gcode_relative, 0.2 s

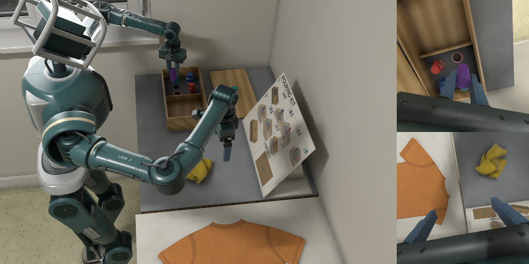R 501 -209 319, 0 0 -100, 0 100 0, 110. L 440 409 147, 0 0 -100, -84 54 0, 26. Base. Camera 206 -1177 1421, 15 68 -72, 98 -20 1

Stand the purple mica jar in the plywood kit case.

T2 G91 G1 X12.7 Y20.7 Z-15.2 A0.0 B0.0 C0.0 S0.0
